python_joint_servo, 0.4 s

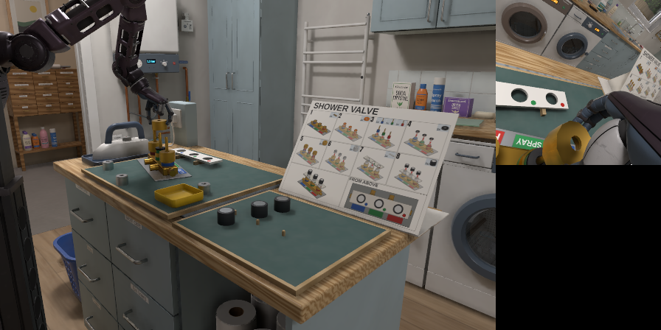R joints -4 129 -41 132 -113 62 -29, 236 -483 177, 0 0 -100, -26 -97 0, 45, tips 12 11 105, 20 69 105, 5 68 106, -8 36 47, -18 35 43. Torso joints 712. Base. Camera -1058 -428 372, 93 -26 -27, -27 -96 0
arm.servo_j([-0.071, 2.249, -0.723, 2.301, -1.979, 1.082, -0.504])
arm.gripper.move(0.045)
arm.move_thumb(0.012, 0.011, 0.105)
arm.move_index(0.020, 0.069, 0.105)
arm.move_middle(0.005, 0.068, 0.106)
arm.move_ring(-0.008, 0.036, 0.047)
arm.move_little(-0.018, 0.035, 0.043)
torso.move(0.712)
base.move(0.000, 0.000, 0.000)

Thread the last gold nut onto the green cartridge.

arm.servo_j([-0.124, 2.163, -0.709, 2.284, -2.059, 1.116, -0.443])
arm.gripper.move(0.030)
arm.move_thumb(0.014, 0.030, 0.101)
arm.move_index(0.019, 0.060, 0.104)
arm.move_middle(0.005, 0.057, 0.103)
arm.move_ring(-0.009, 0.036, 0.046)
